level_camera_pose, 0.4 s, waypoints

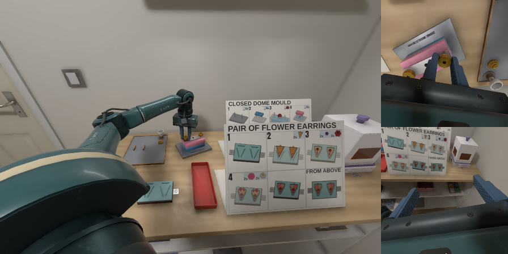R 433 159 -134, 15 34 93, 92 -38 -1, 110. L -24 399 567, 0 100 0, -97 0 25, 25. Base. Head 44 31. Camera 1286, 0 51 86, 100 0 0
R608540216515534593592462499110 L494600392500600500403500525025 B500500500 E500500

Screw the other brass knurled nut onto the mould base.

R608540217 L494600392500600500401500512040 E499500
